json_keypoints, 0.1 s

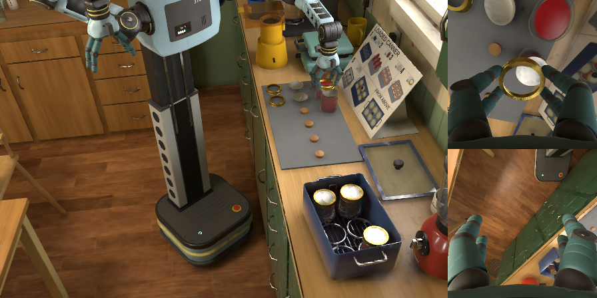R 264 -394 1410, 0 0 -100, 0 100 0, 112, tips 19 -66 131, 19 66 131, -19 66 131, -19 -66 131. L 460 373 1054, 0 -1 -100, 33 94 -1, 53, tips 19 34 130, 19 -36 131, -19 -36 131, -19 34 131. Base. Camera 1471 -881 2081, -62 44 -65, 63 77 -8
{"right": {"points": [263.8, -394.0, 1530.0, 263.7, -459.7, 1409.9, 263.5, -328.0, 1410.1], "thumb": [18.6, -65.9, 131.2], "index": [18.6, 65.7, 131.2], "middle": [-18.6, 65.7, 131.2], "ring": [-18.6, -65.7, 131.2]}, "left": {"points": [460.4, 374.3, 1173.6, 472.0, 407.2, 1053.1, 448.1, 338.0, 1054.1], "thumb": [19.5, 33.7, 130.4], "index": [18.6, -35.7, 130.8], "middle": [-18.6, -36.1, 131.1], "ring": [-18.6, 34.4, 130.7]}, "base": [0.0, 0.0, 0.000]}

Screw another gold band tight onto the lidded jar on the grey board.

{"right": {"points": [264.4, -394.0, 1529.9, 264.0, -459.6, 1409.8, 263.9, -327.9, 1410.1]}, "left": {"points": [471.9, 390.8, 1155.8, 480.2, 418.1, 1035.6, 463.9, 361.7, 1036.0], "thumb": [18.8, 11.0, 124.3], "index": [18.6, 0.5, 119.2], "middle": [-18.6, 0.9, 118.6], "ring": [-18.6, -0.4, 119.0]}, "base": [0.1, 0.0, 0.000]}
